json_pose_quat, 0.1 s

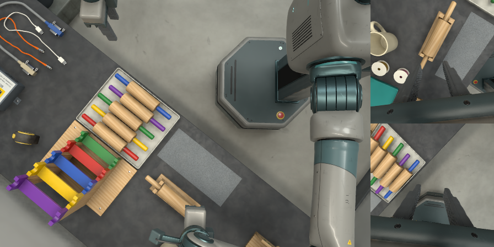R 683 52 1059, 0 5 -100, -2 -100 -5, 52. L 446 591 1009, 1 3 -100, -3 -100 -3, 48. Camera 470 370 1767, 0 -7 -100, -100 -3 0
{"right": {"position": [0.683, 0.052, 1.059], "rotation": [0.023, -1.000, 0.009, -0.002], "gripper": 0.052}, "left": {"position": [0.446, 0.591, 1.009], "rotation": [0.013, -1.000, 0.013, -0.007], "gripper": 0.048}}

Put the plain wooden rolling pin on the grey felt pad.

{"right": {"position": [0.654, 0.106, 1.036], "rotation": [0.101, -0.994, 0.035, -0.008], "gripper": 0.048}, "left": {"position": [0.433, 0.593, 0.994], "rotation": [0.052, -0.997, 0.056, -0.027]}}
